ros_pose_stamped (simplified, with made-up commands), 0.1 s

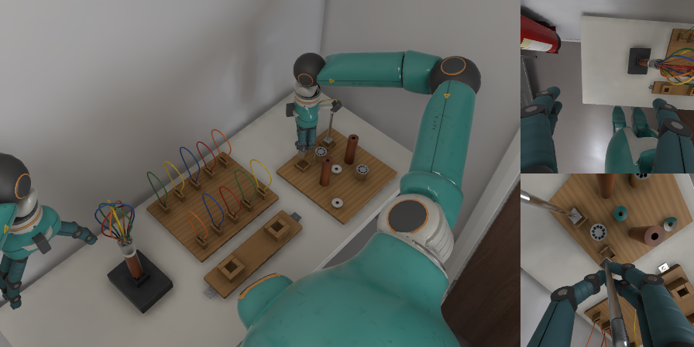R 442 -437 113, 1 1 -100, -81 59 0, 0, tips 0 -7 145, 12 10 147, -12 4 144. L 430 209 352, 2 1 -100, 0 -100 -1, 126, tips 0 75 145, 12 -74 147, -12 -74 147. Base. Camera -105 275 1155, 42 -43 -80, -72 -70 0
right_pose: {position: {x: 0.4421, y: -0.4369, z: 0.1126}, orientation: {x: -0.455, y: 0.891, z: 0.001, w: 0.005}}
right_gripper: {position: 0.0000}
right_thumb: {thumb_x: 0.0000, thumb_y: -0.0069, thumb_z: 0.1448}
right_index: {index_x: 0.0115, index_y: 0.0099, index_z: 0.1470}
right_middle: {middle_x: -0.0115, middle_y: 0.0036, middle_z: 0.1444}
left_pose: {position: {x: 0.4301, y: 0.2087, z: 0.3519}, orientation: {x: -1.000, y: 0.000, z: -0.008, w: 0.005}}
left_gripper: {position: 0.1261}
left_thumb: {thumb_x: 0.0000, thumb_y: 0.0751, thumb_z: 0.1454}
left_index: {index_x: 0.0115, index_y: -0.0740, index_z: 0.1466}
left_middle: {middle_x: -0.0115, middle_y: -0.0740, middle_z: 0.1466}
base: {forward: 0.0000, left: 0.0000, turn_left: 0.000}

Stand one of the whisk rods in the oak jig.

right_pose: {position: {x: 0.4394, y: -0.4283, z: 0.1216}, orientation: {x: -0.455, y: 0.891, z: 0.001, w: 0.004}}
right_thumb: {thumb_x: 0.0000, thumb_y: -0.0011, thumb_z: 0.1415}
right_index: {index_x: 0.0115, index_y: 0.0000, index_z: 0.1431}
right_middle: {middle_x: -0.0115, middle_y: 0.0024, middle_z: 0.1439}
left_pose: {position: {x: 0.4301, y: 0.2090, z: 0.3518}, orientation: {x: -1.000, y: 0.000, z: -0.008, w: 0.005}}
base: {forward: -0.0001, left: -0.0002, turn_left: 0.000}
